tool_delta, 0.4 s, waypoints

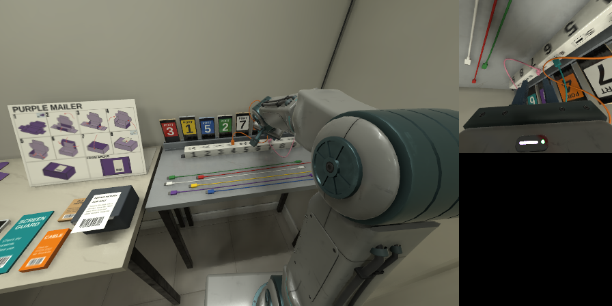R 181 353 578, 31 74 59, -80 -13 58, 30. Head -2 38. Camera 464, 0 61 79, 100 0 0

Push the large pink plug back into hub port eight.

R495509530497495476500 E499498
